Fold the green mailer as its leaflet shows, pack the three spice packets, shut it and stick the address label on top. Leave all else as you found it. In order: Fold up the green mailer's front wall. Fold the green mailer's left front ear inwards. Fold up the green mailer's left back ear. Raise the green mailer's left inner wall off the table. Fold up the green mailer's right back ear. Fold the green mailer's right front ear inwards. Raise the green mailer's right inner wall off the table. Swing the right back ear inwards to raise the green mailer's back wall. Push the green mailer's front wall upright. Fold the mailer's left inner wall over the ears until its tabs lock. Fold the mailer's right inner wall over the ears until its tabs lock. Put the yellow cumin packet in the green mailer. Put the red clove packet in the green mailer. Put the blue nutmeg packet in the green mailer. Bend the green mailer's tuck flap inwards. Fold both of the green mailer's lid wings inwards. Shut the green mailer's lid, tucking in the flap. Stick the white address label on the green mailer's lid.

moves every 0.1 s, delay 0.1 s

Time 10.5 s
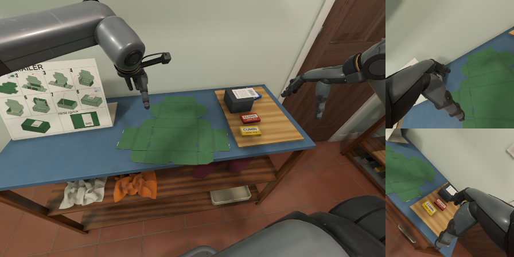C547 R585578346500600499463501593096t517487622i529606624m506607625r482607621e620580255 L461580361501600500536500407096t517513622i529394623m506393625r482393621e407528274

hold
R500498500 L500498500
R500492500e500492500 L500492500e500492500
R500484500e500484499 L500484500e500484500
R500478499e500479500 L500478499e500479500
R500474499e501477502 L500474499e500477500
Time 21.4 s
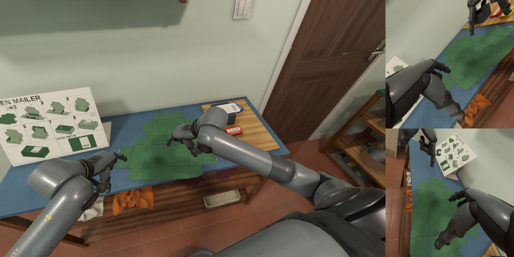C547 R491631342496600502412495548071t517487622i529605624m506543575r487540567e591605288 L434631317500600505488505401071t517513622i529395624m506456575r487460567e400608209

B501500483
R497499499 L498500498 B508500498
B523500504
L498501502 B537500503
R499504506 B544500502
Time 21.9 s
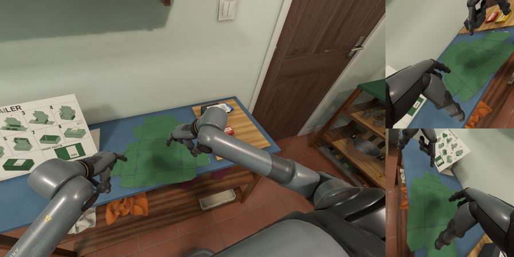C546 R491630343496600503412495548071t517487622i529605624m506543575r487540567e590606291 L433631318500600506488506401071t517513622i529395624m506456575r487460567e399608211

B542500501
B531500501
B514500500
hold
hold
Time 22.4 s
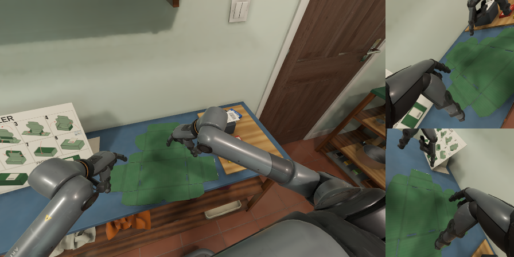C547 R491631342496600502412495548071t517487622i529605624m506543575r487540567e591605288 L434631317501600505488505401071t517513622i529395624m506456575r487460567e400608209

hold
hold
hold
hold
hold
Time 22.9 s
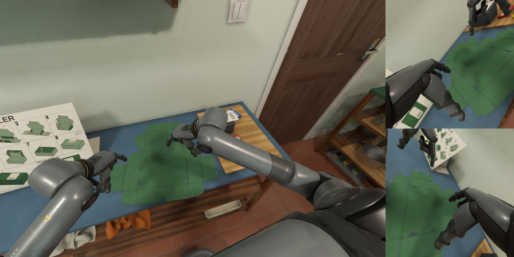C547 R491631342496600502412495548071t517487622i529605624m506543575r487540567e591605288 L434631317500600505488505401071t517513622i529395624m506456575r487460567e400608209

R503511518502506502500t500503501i499492502 L500507518502502500500t500497501i499508502
R504524539503513504500t500508502i499487502 L499516539503505499500t500492502i499513502
R505530548504516504500t500512502i499485499 L499520549503506499500t500488502i499515499
R505530548504516504500t500511501 L499519549504506499500t500489501
R506528546505516505500t500510498i500497499 L500518546505506499500t500490498i500503499
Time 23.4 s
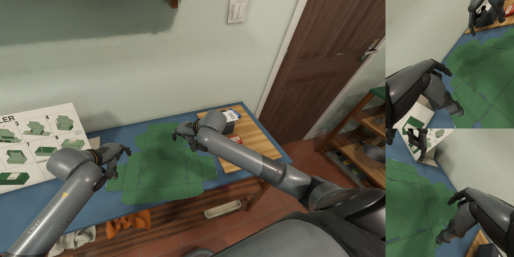C547 R493642360491599508425488565051t517498624i527589624m506543575r487540567e585610286 L433638335502600509481510402051t517502624i527411624m506456575r487460567e402609222

R506527544505516505500t500503500i500495500r500500499 L499517544505506499500t500497500i500505500m500500499
R505528545505516504500t500513501i499485499m500500497r500500497 L499518546504506499500t500487501i499515499m500500497r500500497
R504527543505515504500t500502499i500500499m500501500r500500499 L499518547504506499500t500498499i500500499m500500499r500501500
R502517527503509503500t500500497m500500501r500500501 L499519547505506499500t500500497m500500501r500500501
L499518546505506499500
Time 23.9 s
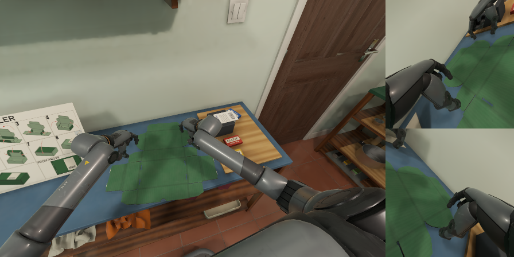C547 R495655382487598517445478580041t517507623i527585623m506544574r487540566e574615287 L433648361506599516470517406041t517493623i527415623m506456574r487460566e406607242

R500499501t500497499 L499517545505505499500t500503499
L499515543505505499500
L499511527
L499504510
hold
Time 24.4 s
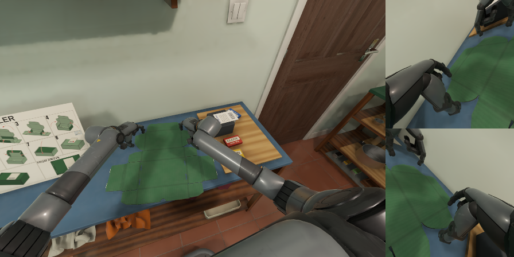C547 R494655383487597518445478580045t517504622i527588623m506544575r487540567e573615287 L433655378508597521464522409045t517496622i527412623m506456575r487460567e413601258

hold
hold
hold
L500501501
hold
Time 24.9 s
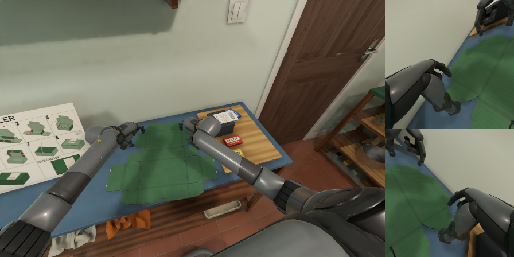C547 R494655383487597518445478580045t517504622i527588623m506544575r487540567e573616287 L433655378508597521464523409045t517496622i527412623m506456575r487460567e413601258

hold
R498508499 L500508501500501500500
R496516499501501500500 L499516502
R497518500 L499519501
R498515500 L500515500
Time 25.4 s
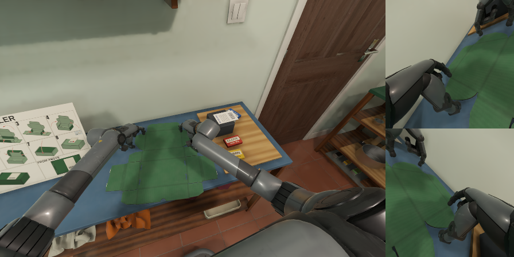C547 R493660383487597519446477581045t517504622i527588623m506544575r487540567e571617286 L432660378509597521463523410045t517496622i527412623m506456575r487460567e415601260

R499509500 L500508500
hold
hold
hold
R498502495 L503503496
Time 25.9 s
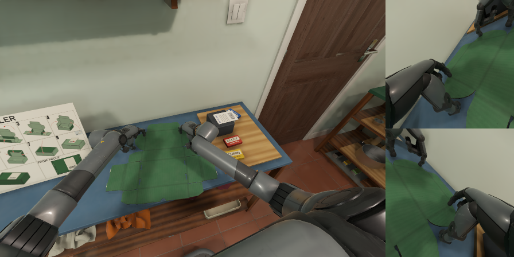C547 R493662383487597519446477581045t516505622i527588623m506544575r487540567e570617287 L432661379508597521463522410045t517495622i527412623m506456575r487460567e415601261

R495501491500499500500 L505501491
R491500492500496500500 L501500484500496500500
R488500495500493500500 L495500479500492500500t501502500
R487500497500491500500t502498500 L492500478501491500500
R488500498500491500500 L491500479501491500500
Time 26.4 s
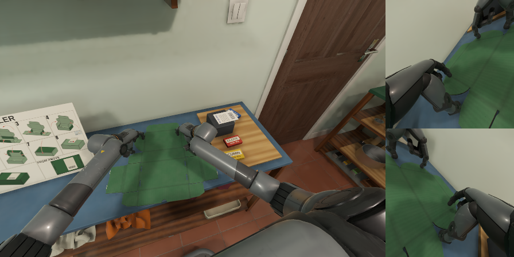C547 R488662380486597518438477575045t517504622i527588623m506544575r487540567e571616288 L432661370506598521471522407045t517496622i527412623m506456575r487460567e413607250

R493500499 L494500487500494500500
R497500499500498501500
hold
Rt499500500
Rt499501500
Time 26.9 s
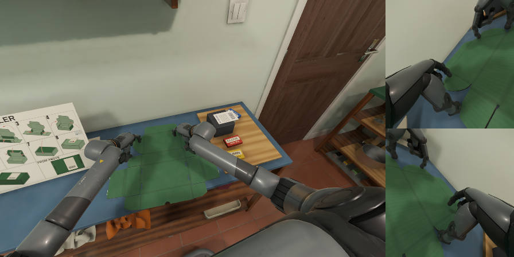C547 R487662379485597517435477572045t517504622i527588623m506544575r487540567e571615289 L430661367505598522476522405045t517496622i527412623m506456575r487460567e413610246

Lt500499500
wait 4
L500499499
hold
L500500500
Rt499500499
R500493498501497499500 L503493494501500499500t500496494i500505492
R499480493502493497500 L506481482501499499500t500489486i499510486
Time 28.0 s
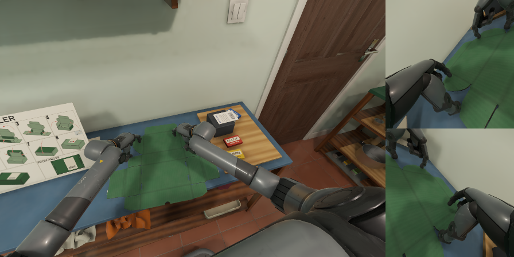C547 R487662379485597517434477572045t517504621i527588623m506544575r487540567e572615289 L430660367505597522476522405044t517495621i527412623m506456575r487460567e412610244

R497477484503488495500t500500501 L513480466502498500500t501487494i500507499m500500499r500500499
R494488473504483494500t501500501 L522491453503497500500t500501499i500499499m500501500
R492498466504480494500 L528501446503496500500t500500496i500502495m500500501
R491501465504479493500 L530505444502497499500t500497499i500506496m500500499
R490501465504479493500 L530505444502497499500t501484497i499515496m500500497r500500497
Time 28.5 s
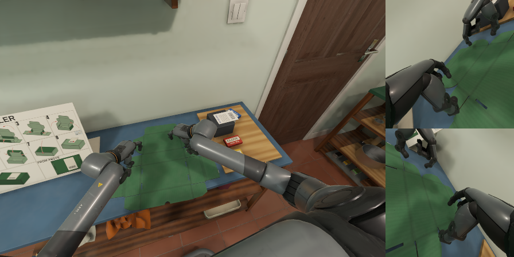C547 R484655367489597520415481549045t517504622i527588623m506544575r487540567e581609292 L440655345505596527481527406031t517486612i527422612m506457575r487460566e416619219

R490501465504479493500 L530505444503497499500t500500497i500500498m500499500r500500501
R490501465504480493500 L531505444503497499500t500499499i500501498m500500499r500500499
R490501465504480493500 L531505443502497500500t500507497i501492498m500500502r500500502
R490502465504479493500 L531505443502497500500
R490502465504479493500 L530505444503497499500
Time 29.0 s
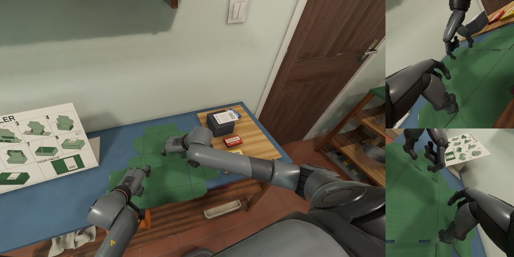C547 R479656348494597525401491511045t517504622i527588623m506544575r487540567e586603296 L456657315504595532487532406025t518482609i527425609m506456574r487460566e434621187

R493501473503484495500 L524504457502498499500i500499500
R497500487 L512502479
R499500498500498499500
hold
hold
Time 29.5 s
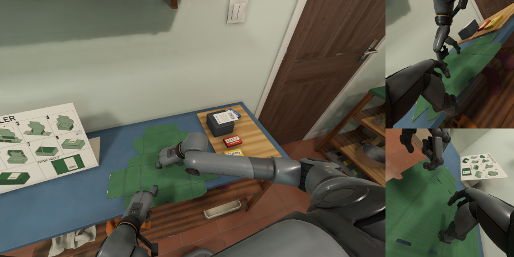C547 R477656338495596528400497492045t517504622i527588623m506544575r487540567e586601298 L463658301504594534490534407028t518484608i527423609m506456575r487460567e443616175

L500500499
hold
R500499499 L500500498
hold
hold
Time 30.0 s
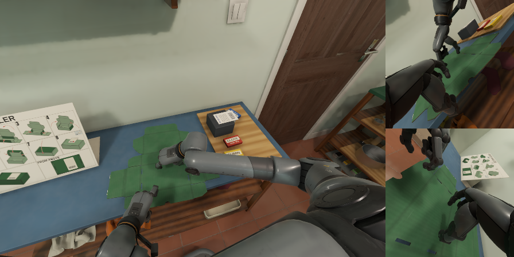C547 R477656338495596528400497492045t517504622i527588623m506544575r487540567e586601298 L463658300504594534490534406028t518484608i527423609m506456575r487460567e443616174

hold
R502507501500502500500 L498507502500501500500
R503514502499504500500 L497514505500503500500
R503518503499505500500 L496517506500504500500
R503517503500504500500 L496516505500504500500
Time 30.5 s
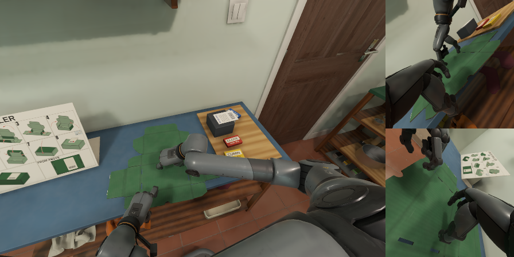C547 R477660339496596527400497496045t517504622i527588623m506544575r487540567e585604296 L462662302504594534488534407028t518484608i527423609m506456575r487460567e439617177

R502513501 L497510503
R501508500500501500500 L499504501
R501510500i500501500 L500508500
R501512500 L500513501
R502513500 L500510502
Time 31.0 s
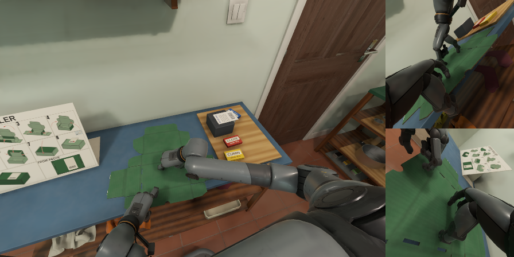C547 R477664340496596528400496499045t516504622i527587623m506544575r487540567e584605296 L461668303505594534485534407028t518484608i527423609m506456575r487460567e438618179

L500504502500500500500
Ri500502501
hold
Rt502501500
L500501503
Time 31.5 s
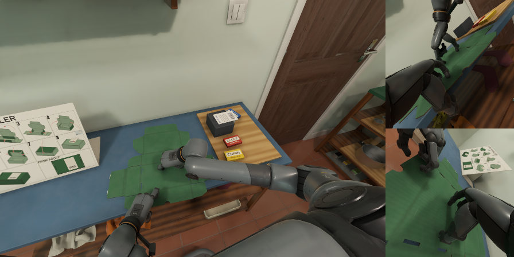C547 R477663340496596528400496500045t516504622i527587623m506544575r487540567e584605296 L461669303506594535485535408028t518484608i527423608m506456575r487460567e439618179

R501514500500501499500i500503500 L501498505i500499501
L500498509i500499502
Rt503501500i500504500 L498498512i500500501
L497496510
Rt504501500 L497493508i500500499
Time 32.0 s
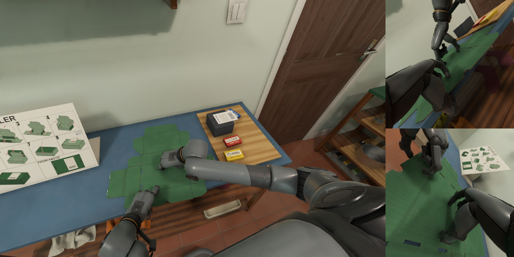C547 R477663340496596529400496500045t515504621i527587623m506544575r487540567e584606295 L461668306505594534485535407029t518484608i527422610m506456575r487460567e437619182

L498491507t499500500i500500499
Rt504501500i500504501 L498490509
Rt504501500i500504501 L498490509
Rt504501500 L498489508500499500500
R502514499 L498489508497495500500t499498499
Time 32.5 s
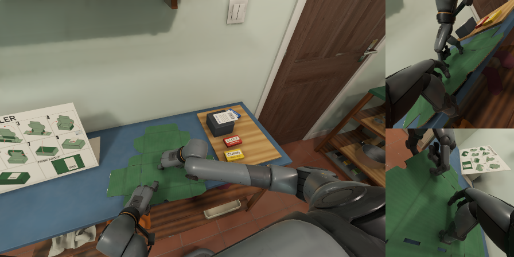C547 R477663341496596529400495501045t516504621i527588623m506544575r487540567e584606295 L461663309505594534485534407031t517487608i527422609m506456575r487460567e436620184

Rt504501500 L497488510495491501500t499497499
L496486512493488501500
Ri500503500 L495484515493488500500t500497499
L494483521494489500500t500497499e511510526
L493484525495491500500e500509533
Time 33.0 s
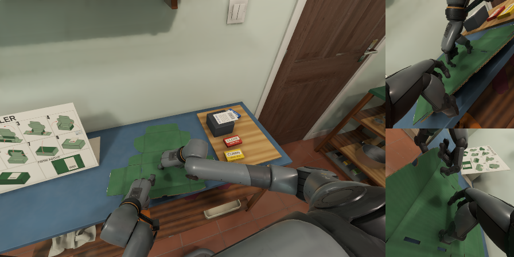C547 R477663341496595529400495501045t517505621i527589623m506544575r487540567e584606295 L458657313500597525501525403030t516485608i527422609m506456575r487460567e444624192

Rt504500501 L493489528495492500500t501497499e492508537
L492495530495492500500e488506539
L492501530t501498499e485503535
Ri500502499 L493506528499498500500e488501528
L494510524e492501521
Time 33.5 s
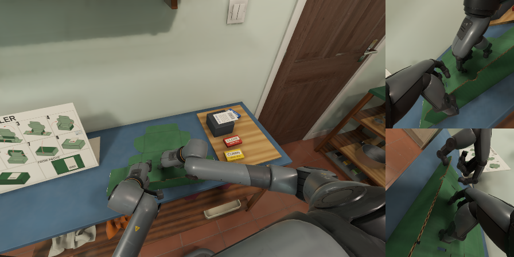C547 R477663341496595529400496501045t517505622i527589623m506544575r487540567e584606295 L455654326497598518513518402029t518484608i527422609m506456575r487460567e438626210

Rt504499500 L496512520e491500517
Ri500501500 L497514513e492499510
L498514508
Ri500500501 L498512504
Rt505498500 L498509504t500501500
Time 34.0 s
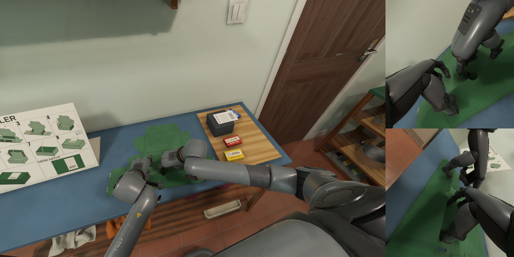C547 R477664341497595530400496501045t516505621i528590622m506544575r487540567e584606296 L454658333497598518513518403027t517483607i527422609m506456575r487460567e436626215

L498501501
L499493496
Ri500500501 L501489486
Rt506500501 L504489475
L507497466t500501500
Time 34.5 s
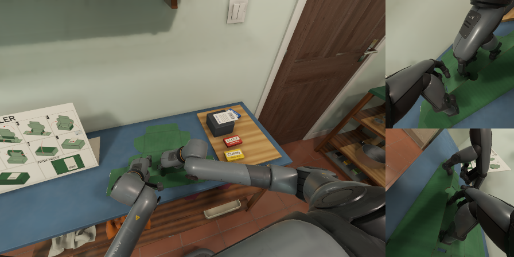C547 R477663340496596529400495500046t516504621i527589623m506544575r487540567e584606295 L455654327497598518513518403028t518484607i527422609m506456575r487460567e436626208

L507505463
L504506477
Rt506499500 L502503493
L500502501
Rt507499500
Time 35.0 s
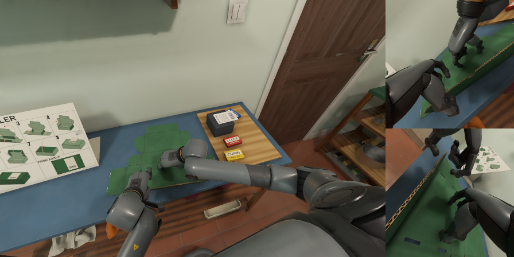C547 R477663340496596529400496500046t516504622i527588623m506544575r487540567e584606295 L457655315497598518513518403029t517485608i527422609m506456575r487460567e437624198

Ri500500499
Rt507500500
L499501503
L498502504
Ri500499501
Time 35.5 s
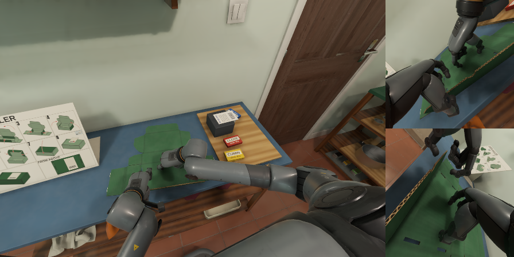C547 R477663340497596529400497500046t516504621i528589622m506544575r487540567e584606295 L457655315497598518513518403029t517485608i527422609m506456575r487460567e437624198

Ri500498501
hold
Ri500498501
Rt507500500 L498502501
L488506496504504500500
Ri500498501 L476511489509508500500
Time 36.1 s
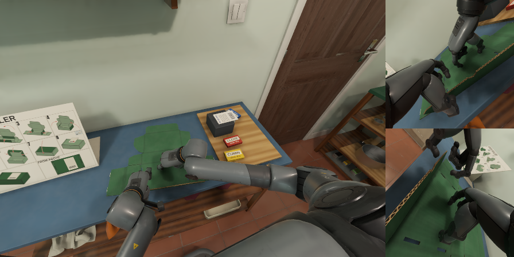C547 R477663340496596529400496500046t516504621i527589623m506544575r487540567e584606295 L456655315497598519513519403029t517485608i527422609m506456575r487460567e435624196

L469514485511510500500
Ri500497501 L469513486511510500500
L471508496507506500500
Rt508501501 L474503508
L479498517
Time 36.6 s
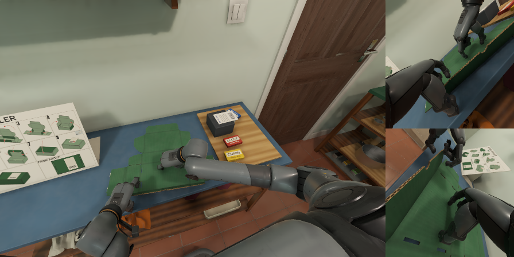C547 R477663341495595529400495500046t517504621i527588623m506544575r487540567e584606295 L441660311500594535499535406029t517485608i527422609m506456575r487460567e423616185

L484494521
Ri500498500 L490492524e484501522
L496492526
L503493525
L510493525t499500500
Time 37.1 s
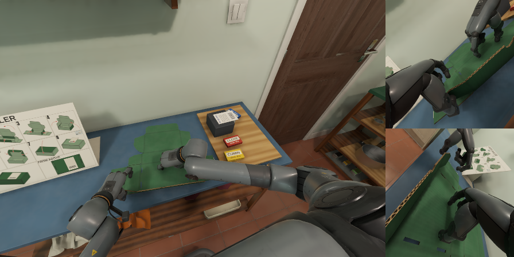C547 R477663340496595529400496500045t517504622i527588623m506544575r487540567e584606295 L436657322500594534499534406029t518485608i527422609m506456575r487460567e416617197

Rt508501499 L516494521
L521496517
Rt508500499 L524499511
Rt507500500i500497500 L525501505
L524503498500500500500t501499500
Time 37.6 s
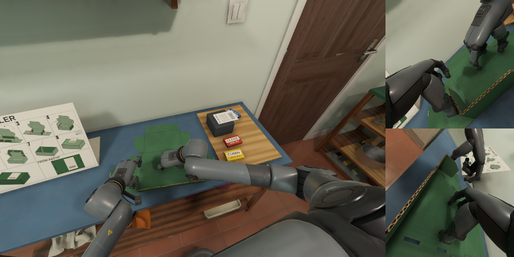C547 R477663340496596529400496499046t517504621i527589623m506544575r487540567e584606295 L446654330500594534499534406029t516485608i527422609m506456575r487460567e422622205

L521504495
L507497497
Rt508501500 L491486502t502500500
L481473506
Rt507501501 L479464507
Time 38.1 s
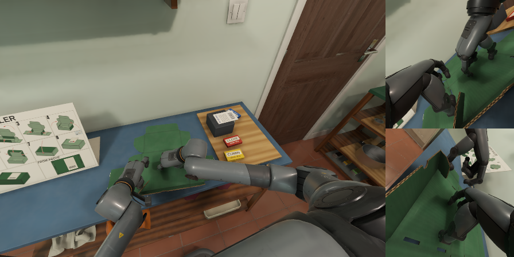C547 R477663340496596529400496500046t517504621i527589622m506544575r487540567e584606295 L449650329500594535499535406028t517484608i527422609m506456575r487460567e422621205

L486473505
L495490503t499501500
hold
Rt507501500
hold
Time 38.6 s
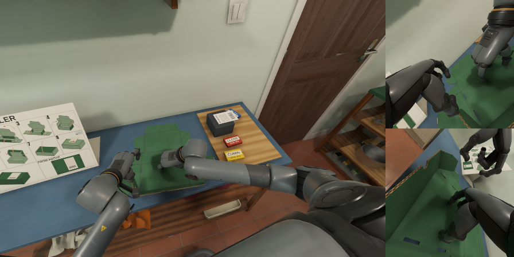C547 R477663340497596529400497500045t517504622i527589622m506544575r487540567e584606295 L445641330500594535499535406029t517485608i527422609m506456575r487460567e418620206

Ri499496501
hold
L497504505499505501500e486494505
L492507513498514501500e464482516
L487509519497521502500e451471525
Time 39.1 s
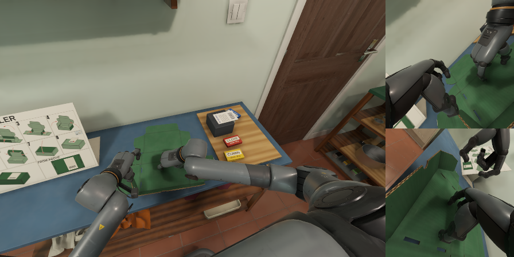C547 R477663341496595530400496500045t517505622i527589623m506544575r487540567e584606295 L444642332502594533489533406029t517485608i527422609m506456575r487460567e411617210

L484509521496524502500e449462530
L485510520496525501500
L485511521496524501500
L485514521496524502500
L483517521496524502500e482462544
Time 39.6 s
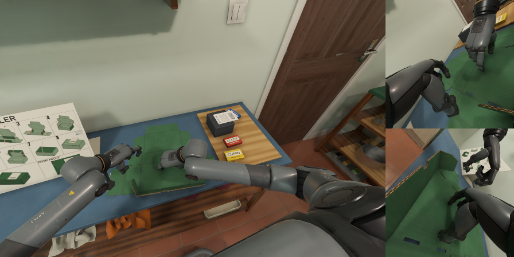C547 R477663340496595529400496500045t517504622i527589623m506544575r487540567e584606295 L438649342511597523448526419029t517485608i527422609m506456575r487460567e388594229

Rt507502500i499496501 L482520521495523502500e499481541
L486523520495524502500e513496542
L488525520496524501500
Ri499496500 L489526520497523501500
L491524516497520502500
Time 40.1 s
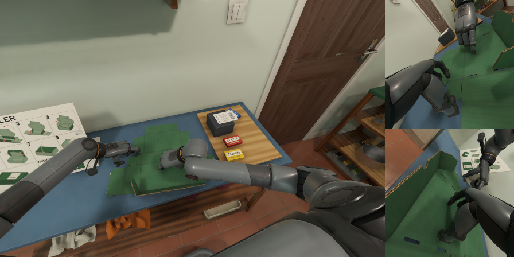C547 R477663340496595529400496500045t517504622i527588623m506544575r487540567e584606295 L430661351515598511417519447029t517485608i527422609m506456575r487460567e396591252

L495517509497512502500
L498512503498503502500
L498510501499500503500
Rt507502500i499495500 L498508501499500503500
L499505502
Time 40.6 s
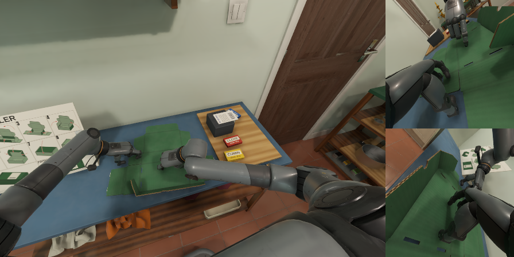C547 R477663341496595529400496500045t517505622i527589623m506544575r487540567e584606296 L429666353513599507411514456029t517485608i527422609m506456575r487460567e403591261

hold
hold
L503504502
Rt507503500i499494500 L506503503
L508503503
L507503502500500499500
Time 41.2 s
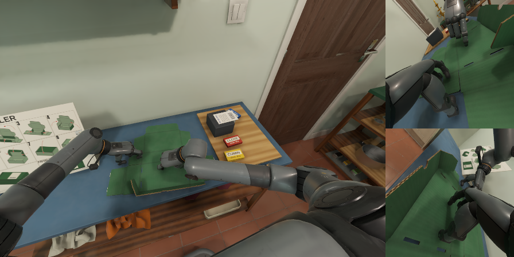C547 R477663341497595530400496500045t517505622i527589623m506544575r487540567e584606295 L430666354512599506411513456029t517485608i527422609m506456575r487460567e403591261

L504499501501500497500
L501495501503499494500t501499500
L501490502505499490500t501499500
L503487502506500487500
L507484502505500489500t501498499
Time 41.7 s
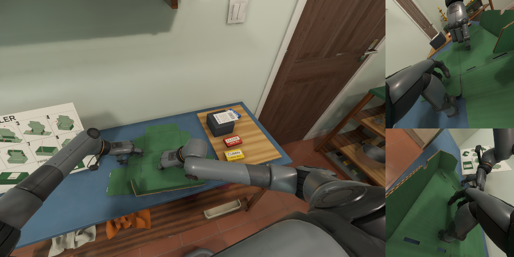C547 R477663341497596529400497500045t517505622i527589623m506544575r487540567e584606295 L432663354522597512414525456030t517486609i527422609m506456575r487460567e402593258

L511483503503500493500e494498495
Rt507504500 L516484504500500498500
L517489505498500502500t502497499
R504514499 L500500502497500505500
L481512499496500507500
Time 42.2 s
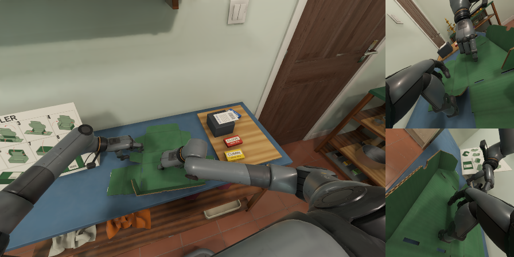C547 R478663341497595530400497500045t517504622i527588623m506544575r487540567e584606296 L436654355526595514415530457029t517485608i527422609m506456575r487460567e399590257

L478526499495500508500
R502514499t507503500 L486534499496500507500t500501500
L495526500497500505500t499501500
hold
R502514499t507504500 L499501502t499501500
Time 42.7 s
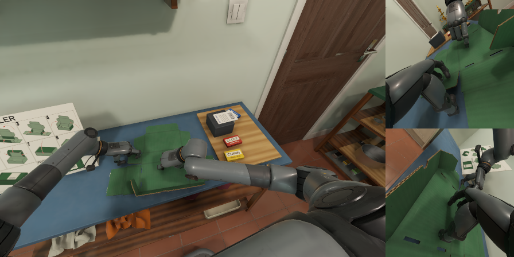C547 R477663340497596529400497500044t517506622i527588623m506544575r487540567e584606295 L429666353516599507412517456028t518484607i527422609m506456575r487460567e403591260

L498501501
L500501501
Ri499496501 L508502503
L516501504
L518498505
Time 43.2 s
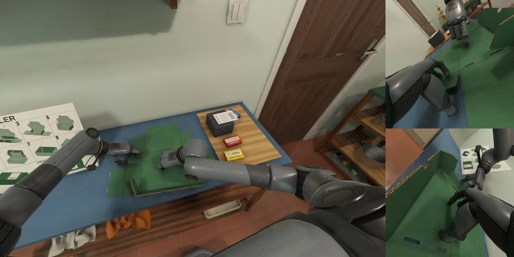C547 R477663340497596529400497500044t517505622i527587623m506544575r487540567e584606295 L431666354515599508412517456029t517485608i527422609m506456575r487460567e403592260

R503514499 L516493505
L514487504e494494499
Rt508505500 L514483504
Ri500497500 L517483505
Rt507505500 L520487505
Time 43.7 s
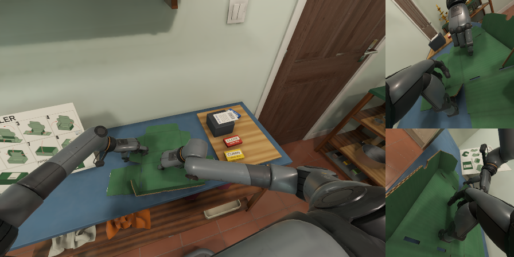C547 R477663340496596529400496500044t517505622i527587623m506544575r487540567e584606295 L440659355515599507412517456029t517485608i527422609m506456575r487460567e401589260

Ri500498500 L522493505
Rt507505500 L523498505
L522503505
Rt507506500i500498501 L521507505t501500500
L518511505
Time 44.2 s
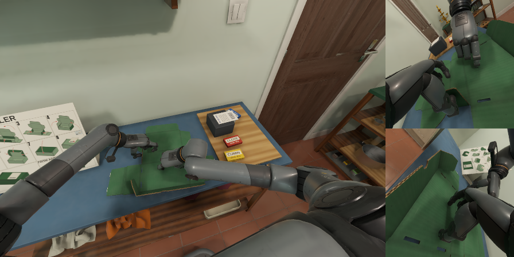C547 R477663340497596529400497500044t517506622i527588623m506544575r487540567e584606295 L452657357515599507412517456029t517485608i527422609m506456575r487460567e404590263

L513512504
L507509502
L500503501
Ri500498500 L487493500
L476485498e483490492
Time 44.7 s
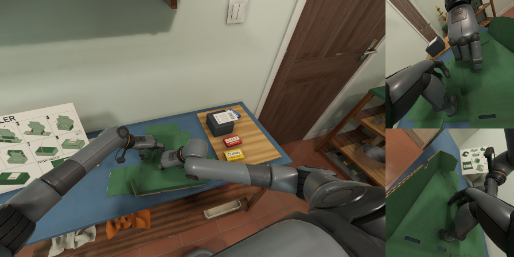C547 R477663340496596529400496500043t517506622i527588623m506544575r487540567e584606295 L456660357515599507412517456029t518485608i527422609m506456575r487460567e405591263

L468486497e483490491
L466491497e486493491
Rt507506500 L478498498t499500500e493497495
hold
L499501502500500500500
